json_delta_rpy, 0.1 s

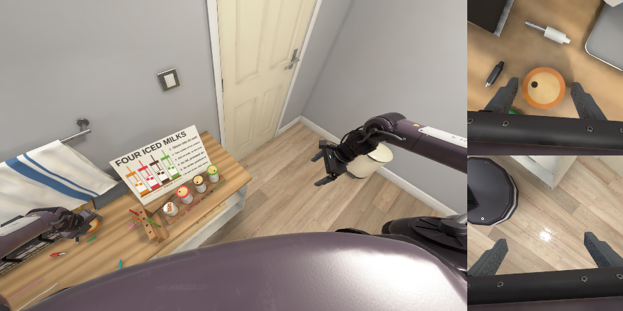R 387 -418 250, 9 25 -97, 94 -34 0, 110. L 405 635 23, 16 20 -97, 76 -65 0, 75. Base. Camera 126 -13 832, 57 -10 -82, -18 -98 0

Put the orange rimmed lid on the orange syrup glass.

{"left": {"position": {"x": 0.0, "y": -0.4, "z": -0.2}, "rotation": {"roll": -0.1, "pitch": -0.4, "yaw": 0.0}, "grip": 0.32}}
